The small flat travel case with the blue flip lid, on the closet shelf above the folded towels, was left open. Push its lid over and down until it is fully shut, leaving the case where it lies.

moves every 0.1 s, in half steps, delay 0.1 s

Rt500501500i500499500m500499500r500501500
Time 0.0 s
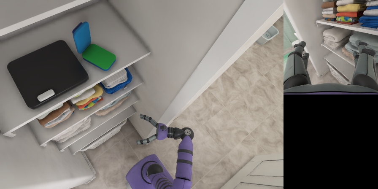C566 R520746303402518513514503599126t518426647i518574647m482574647r482426647e561736214

Rt500502499i500496500m500498499r500504500
Rt500516505i500481505r500519505
Rt500533507i500479505m500497500r500521505
Rt500533506i500479504m500494500r500521504
Rt500537500i500479502m500493500r500521502
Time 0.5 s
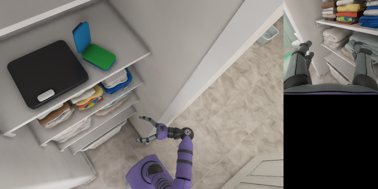C566 R520746303402518513514503599103t518441651i518560650m482571646r482440650e561736214

Rt500539493i500483501m500493501r500521501
Rt500538488i500486499m500493500r500521499
Rt500536481i500490498m500493500r500521498
Rt500532476i500493498r500520497
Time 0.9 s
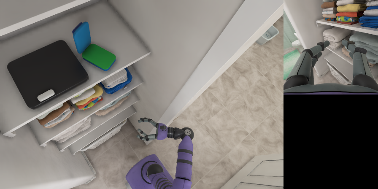C566 R520746303402518513514503599025t518496645i518537652m482561647r482468652e561736214

Rt500528472i500493498r500520495
Rt500519475i500493497r500519494
Ri500494497r500519493
Rt500503490i500495497r500518491
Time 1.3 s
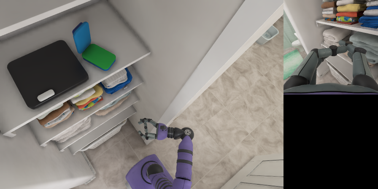C566 R520746303402518513514503599000t518529613i518528649m482557647r482491646e561736214

R500496500t500500493r500517490
R500488500t500500495r500517489e500490500
R500478500t500499496r500513490e500476500
R500470500t500499496i500499500r500510491e500466500
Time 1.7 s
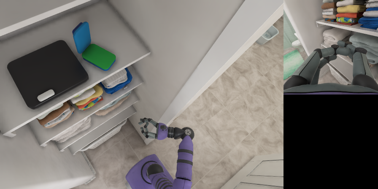C566 R519744303402518513514502599000t518529606i518525646m482557647r482512635e561735214

R500460500t500499495r500506493e500462500
R500452500r500504493e500460500
R500450500r500502494e500460500
R500456500r500502494e500460500
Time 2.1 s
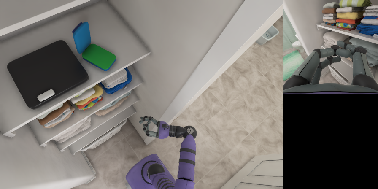C566 R520735303403518513514502599000t518528600i518524646m482557647r482520626e561727214

R500460500r500502494e500460500
R500460500r500502494e500460500
R500462500t500500501r500501494e500460500
R500460500t500501501r500501494e500460500
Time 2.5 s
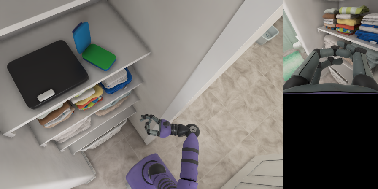C566 R519726303402518513514503599000t518528600i518524646m482557647r482522619e561718214

R500460500t500501502r500501494e500460500
R500460500t500501502r500500494e500460500
R500458500r500500494e500460500
R502460500t500500502r500500494e500460500
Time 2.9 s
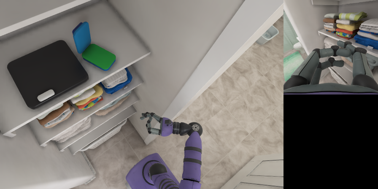C566 R519716303402518513514503599000t518529603i518524646m482557647r482523611e561709214

R500462500t500500502r500500494e500460500
R500462500t500500502r500500494e500460500
R500460500r500499494e500460500
R500460500r500499494e500460500
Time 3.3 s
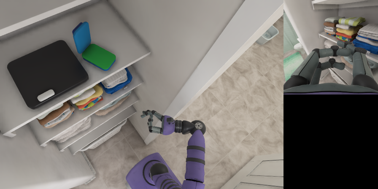C566 R519708303402518513514503599000t518529604i518525646m482557647r482523603e561700214

R500458500r500499495e500460500
R500460500e500460500
R500462500e500460500
R500466500e500460500
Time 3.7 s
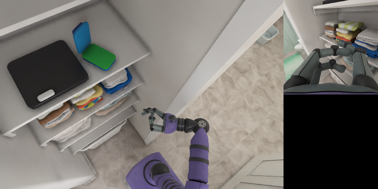C566 R519699303402518513514503599000t518529605i518525646m482557647r482522598e561691214

R500472500e500460500
R502482500e500474500
hold
hold
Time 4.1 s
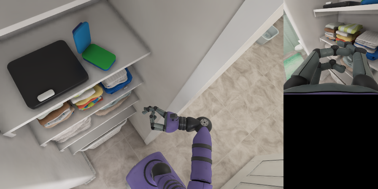C566 R520694303402518513514503599000t518529605i518525646m482557647r482522597e561683214

hold
hold
R493482508510502500500
R485464517520504500500
R476444530530508498500
